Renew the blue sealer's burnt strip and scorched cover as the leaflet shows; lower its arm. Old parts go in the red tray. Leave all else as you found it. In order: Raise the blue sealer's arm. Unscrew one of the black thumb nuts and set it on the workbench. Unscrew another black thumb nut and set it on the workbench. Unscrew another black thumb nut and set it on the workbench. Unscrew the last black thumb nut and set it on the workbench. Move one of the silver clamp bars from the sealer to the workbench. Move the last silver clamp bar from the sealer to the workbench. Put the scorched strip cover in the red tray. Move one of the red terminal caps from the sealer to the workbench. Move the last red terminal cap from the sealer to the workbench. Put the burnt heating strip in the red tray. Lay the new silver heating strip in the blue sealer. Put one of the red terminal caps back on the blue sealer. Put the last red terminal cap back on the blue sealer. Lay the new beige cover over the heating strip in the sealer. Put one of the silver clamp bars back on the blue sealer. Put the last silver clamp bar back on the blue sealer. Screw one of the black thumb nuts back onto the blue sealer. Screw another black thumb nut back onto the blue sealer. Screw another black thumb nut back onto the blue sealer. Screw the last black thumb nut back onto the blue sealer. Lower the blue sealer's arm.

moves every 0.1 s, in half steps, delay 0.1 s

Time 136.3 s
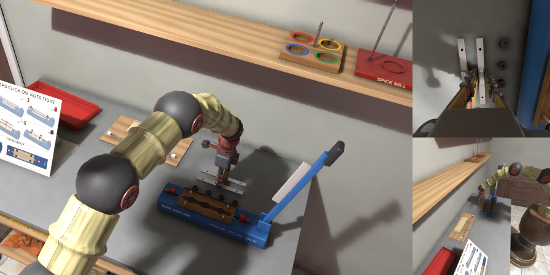C543 R538763473500600500464500407020e494627403

R497398486500500500540
R487394464500500500540
R474416434498500500540
R460452403498500500540
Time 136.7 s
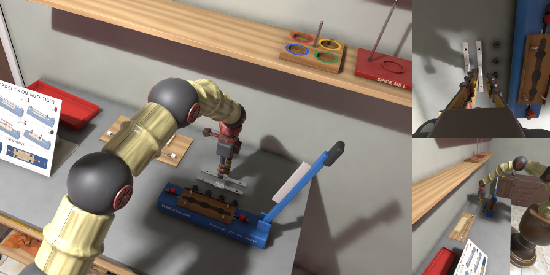C543 R537745471500600501464501407020e491614398

R454478385498500500540
R452496376499500502540
R457496387499500502540
R467498411498500500540
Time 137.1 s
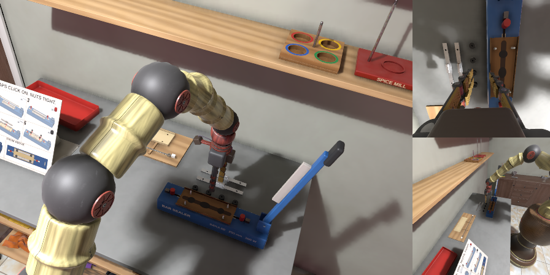C543 R528739450500600501464501407047e485598385

R476498444498500500539
R488498474
R496498491
hold
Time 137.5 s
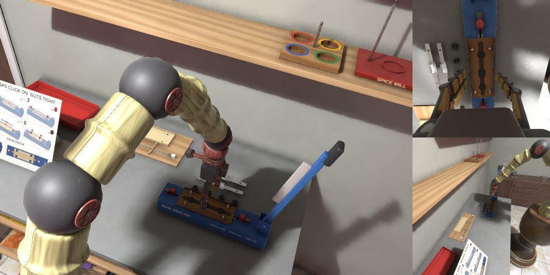C543 R523739437500600501464501407082e483593378

hold
hold
hold
hold
R500508498
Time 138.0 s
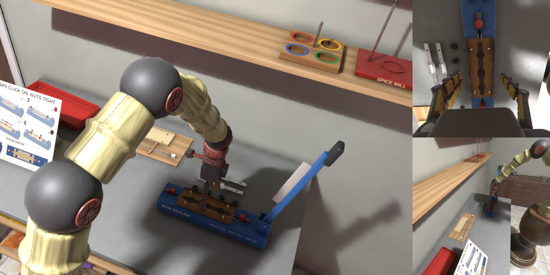C543 R523739437500600500464500407094e483593378

R500520498
R497536497
R500540498500500500472
R500538498
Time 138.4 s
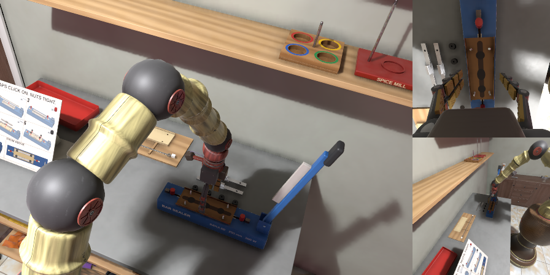C543 R523743437500600500464500407094e484595380

R500526500
R497514497
hold
R500496498
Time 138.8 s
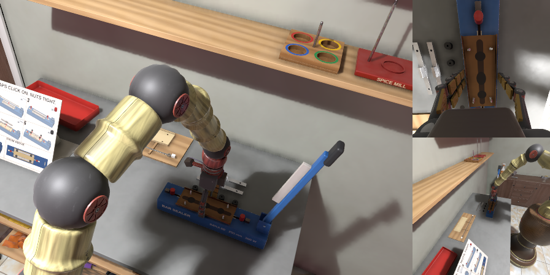C543 R523750437500600500464499407082e486599383

hold
hold
hold
hold
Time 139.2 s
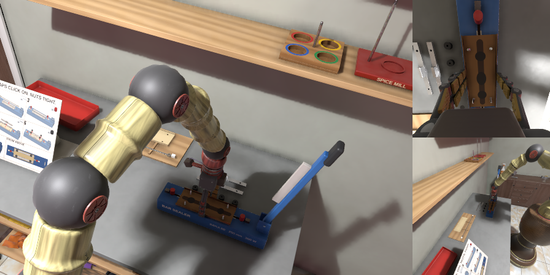C543 R523750437500600500464500407077e486599383

R500486498
R500476498
R500464498
R500456498
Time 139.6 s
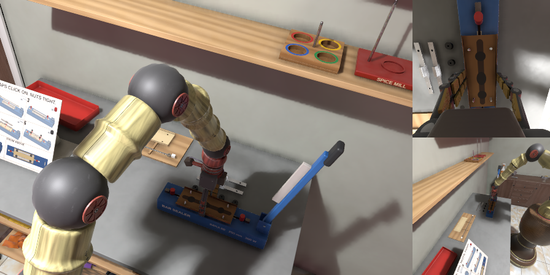C543 R523748437500600500464500407077e485598382

R500444498
R500438498
R500448498
R500464498
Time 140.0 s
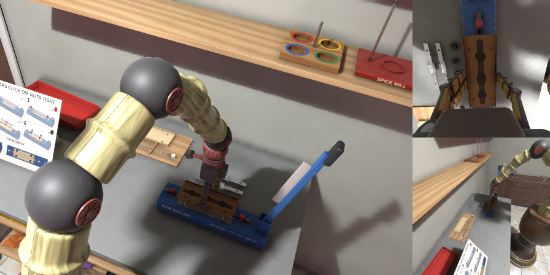C543 R523738437500600500464500407077e482592378

R500482498
hold
hold
hold
